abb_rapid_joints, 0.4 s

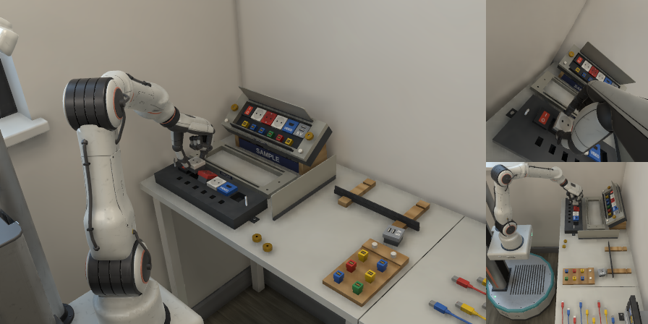R joints -42 7 112 -52 46 58, 534 326 94, 0 0 -100, 100 -2 0, 22, tips 22 36 176, 21 97 178, 9 64 89, -14 60 80, -31 60 72. Torso joints 385. Base. Camera -303 -835 929, 57 64 -52, 71 -70 -8
MoveAbsJ [-41.9,6.8,112.4,-52.0,45.6,57.9], vmax, fine, tool0;
g_MoveTo 22.4;
Set_thumb [21.6,36.5,176.0];
Set_index [21.3,96.7,177.6];
Set_middle [9.0,63.7,89.2];
Set_ring [-14.0,60.0,79.8];
Set_little [-31.0,59.6,72.0];
Set_torso [385.4];
Set_base [0.0,0.0,0.0];

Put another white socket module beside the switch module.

MoveAbsJ [-45.6,8.0,114.1,-64.4,48.1,66.3], vmax, fine, tool0;
g_MoveTo 7.0;
Set_thumb [23.5,56.4,170.9];
Set_index [24.6,76.4,171.9];
Set_ring [-14.2,60.4,79.6];
Set_little [-30.5,59.5,71.8];
Set_base [0.3,0.0,0.0];
